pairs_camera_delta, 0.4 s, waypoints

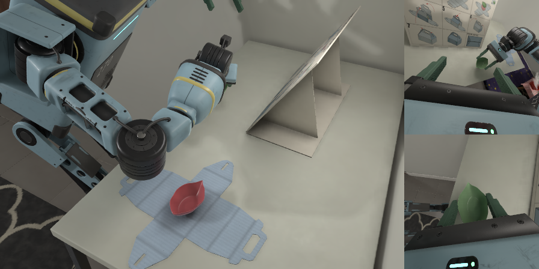R 47 -161 1048, 7 10 99, 99 8 -8, 64. L 75 -406 1084, 35 91 -24, -81 16 -57, 110. Base. Camera 1443, 0 -77 -64

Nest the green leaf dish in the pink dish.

R: position x=+0 y=-9 z=-8 rotation rx=+0.0 ry=+0.0 rz=+0.1 grip=-4 | L: position x=+0 y=+0 z=+0 | base forward=+0 left=+0 turn_left=+0.0
